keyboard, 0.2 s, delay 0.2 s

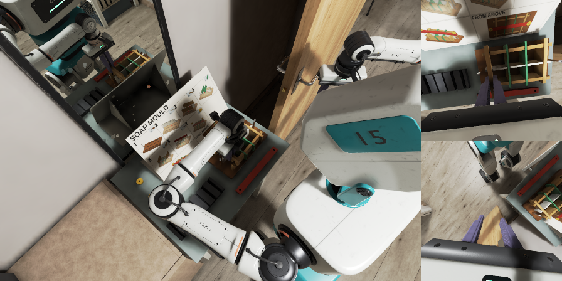R 378 771 543, 0 100 0, -99 0 11, 48. L 28 909 400, 0 100 0, 65 0 76, 9. Base. Camera 1856, -5 89 46, 100 5 0

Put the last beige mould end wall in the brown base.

L> f6 x9
